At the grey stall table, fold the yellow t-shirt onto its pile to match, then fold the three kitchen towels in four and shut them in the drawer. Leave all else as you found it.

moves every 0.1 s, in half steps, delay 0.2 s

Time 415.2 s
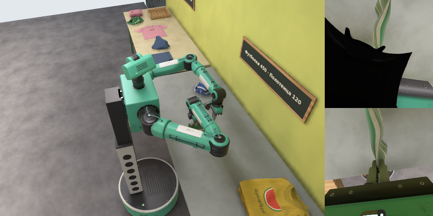C543 R539806529513599504523501403004e555747438 L569801536492600498477500597004e533736622

B474531500
B470535499
B466539499
B463543500
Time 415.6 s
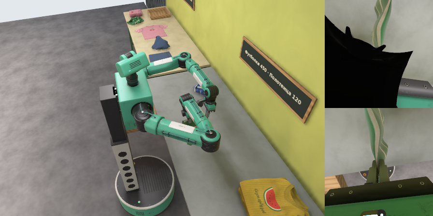C543 R528805537513599504523501403004e544747446 L558801544492600498477500597004e522735630

L496498502 B460547500
B457550500
B455552500
B453555500
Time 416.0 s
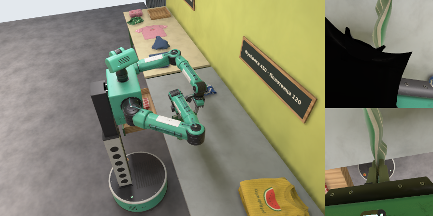C543 R509806550513599504523501403004e525747460 L539801557492600498477500597004e504735643

B453556499
B452557499
B451558500
B450558500
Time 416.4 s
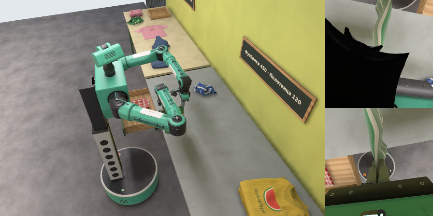C543 R485805568513599504523501403004e501747477 L515801575492600498477500597004e480736660

B450558500
B451557500
B453556499
B454554499
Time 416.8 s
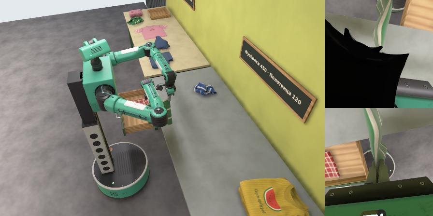C543 R460805586513599504523500403004e475747495 L490801593492600498477500597004e454736678

B456551500
B459548500
B463544500
B465541500
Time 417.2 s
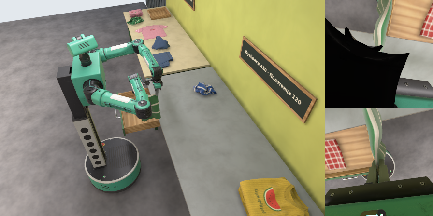C543 R436806604513599504523500403004e451747512 L466801611492600498478500597004e431736696

B468537500
B472532499
B476528499
B481523500
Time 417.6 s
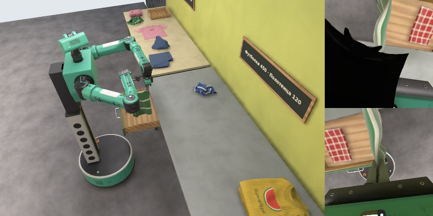C543 R418805617513599504523500403004e433747525 L448801624492600498478500597004e412736709

B485518500
R500500500 B489512500
B494507500
hold
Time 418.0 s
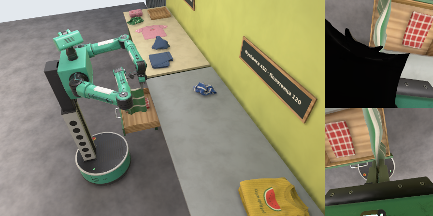C543 R407805625514599503522500403004e422747533 L437801632492600498478500597004e402736717

hold
hold
hold
hold
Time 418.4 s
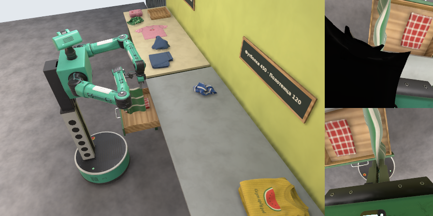C543 R405806626513599504523500403004e420747534 L435801633492600498478500597004e400736718

hold
hold
hold
hold
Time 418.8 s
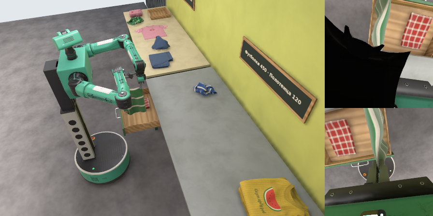C543 R405806626513599504522500403004e420747535 L435801633492600498478500597004e400736718

hold
hold
hold
hold
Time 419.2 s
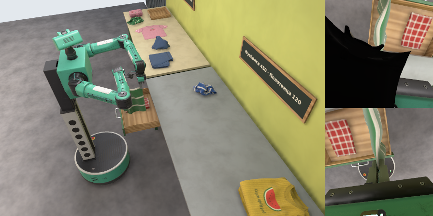C543 R405806626513599504522501403004e420747534 L435801633492600498478500597004e400736718

hold
hold
hold
hold
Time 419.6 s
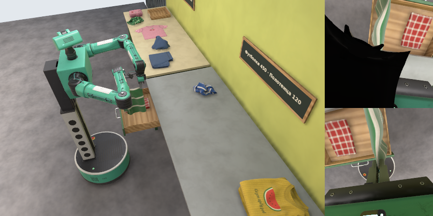C543 R405806626513599504523501403004e420747535 L435801633492600498478500597004e400736718

hold
hold
hold
hold
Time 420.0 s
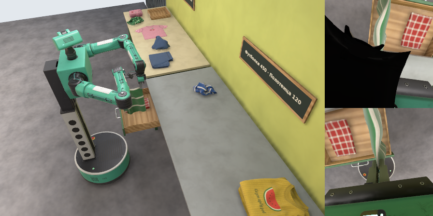C543 R405806626513599504522501403004e420747535 L435801633492600498478500597004e400736718

hold
hold
hold
hold
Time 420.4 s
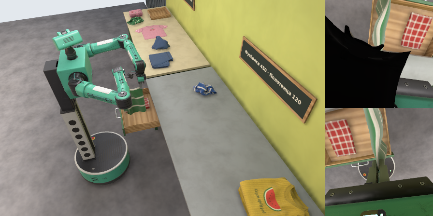C543 R405806626513599504522501403004e420747535 L435801633492600498478500597004e400736718

hold
hold
R498500502 L496500502
R496508502e500512500 L496508502e500512498
R496520502e500524500 L498520502e500526498
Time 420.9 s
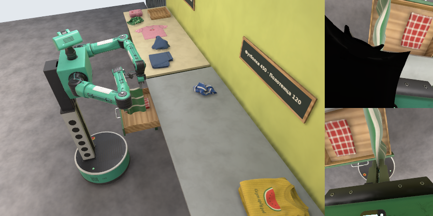C543 R405806626513599504522501403004e420747535 L435801633492600498478500597004e400736718

R496532500e500536498 L498532502e502540498
R498542500e500542498 L498540500e502544498
R498550502e500548500 L498550500e502548498
R496544502e500546500 L496546502e502546498
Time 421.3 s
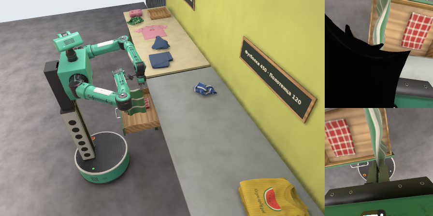C543 R405810626513599504522500403004e420751535 L435805633492600498478500597004e400740718

R498534502e500538500 L496534502e500540500
R498534502e500538498 L496532502e500540498
R496542500e500546498 L496542502e500548498
R496544500e500548498 L498546502e502552496
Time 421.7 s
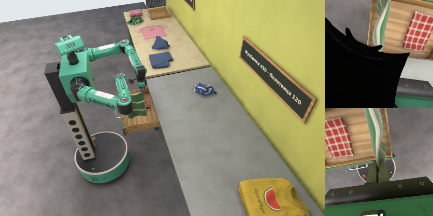C543 R405819626513599504522501403004e420760535 L435815633492600498478500597004e400748718

R498544500e500546498 L498544500e502550496
R498542502e500544500 L498542500e502548496
R496542502e500544500 L496540502e500546498
R496542502e500546500 L496540502e500546500
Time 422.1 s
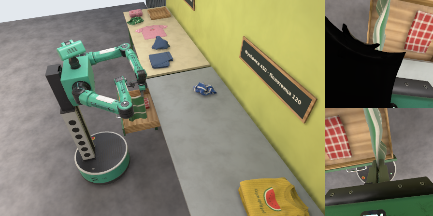C543 R405829626513599504522501403004e420769534 L435824633492600498478500597004e400758718

R498542502e500546498 L498542502e500546498
R498542502e500546498 L498542502e500548498
R498544500e500548498 L498544500e500550498
R498544500e500548498 L498544500e500550498
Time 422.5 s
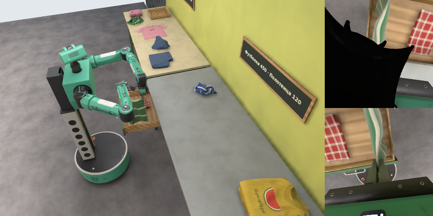C543 R405838626513599504523501403004e420778535 L435833633492600498478500597004e400767718

R496540502e500546500 L496540502e500546498
R496530502e500538500 L496530502e500538500
R496516502e500524500 L498516502e500526498
hold
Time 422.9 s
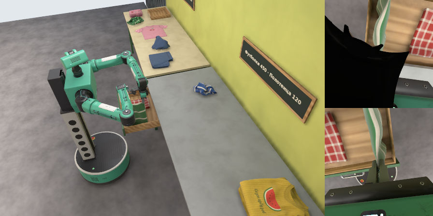C543 R405847626513599504522501403004e420788534 L435843633492600498478500597004e400777718

hold
hold
hold
hold
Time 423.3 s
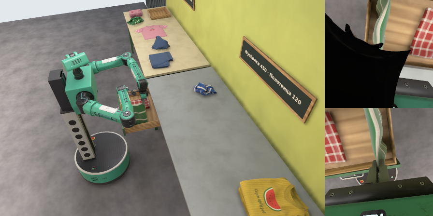C543 R405849626513599504522501403004e420791535 L435845633492600498478500597004e400779718

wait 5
R501506490498500500500 L499506492498498500500
R503514482494498498500 L501512484496498498500
R501520488492500497500 L499518488492498499500
R496520502490502497500 L496520504490500497500
